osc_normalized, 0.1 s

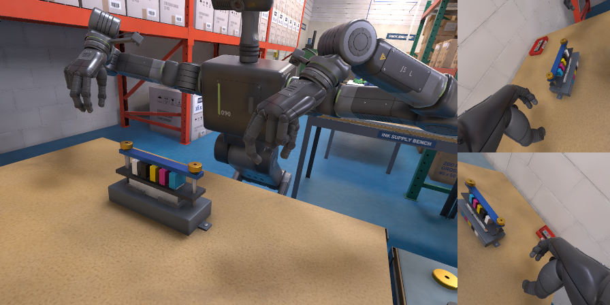R 433 -269 992, 0 0 -100, 95 32 0, 48, tips 15 15 124, 24 78 125, 6 79 125, -10 40 66, -21 39 60. L 449 222 987, 0 0 -100, -76 65 0, 48, tips 15 -15 124, 24 -78 125, 6 -78 125, -9 -40 66, -21 -39 59. Base. Camera 884 333 1161, -84 -38 -38, -44 89 9

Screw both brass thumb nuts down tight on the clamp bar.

[0.000, -0.001, 0.003, 0.000, 0.000, 0.000, -0.01, 0.000, 0.000, 0.000, 0.000, 0.000, 0.000, 0.000, 0.000, 0.000, 0.000, 0.000, 0.000, 0.000, 0.000, 0.000, -0.010, 0.049, 0.009, 0.001, -0.001, 0.135, -0.01, 0.000, 0.000, 0.000, 0.000, 0.000, 0.000, 0.000, 0.000, 0.000, 0.000, 0.000, 0.000, 0.000, 0.000, 0.000, 0.000, 0.000, 0.000]
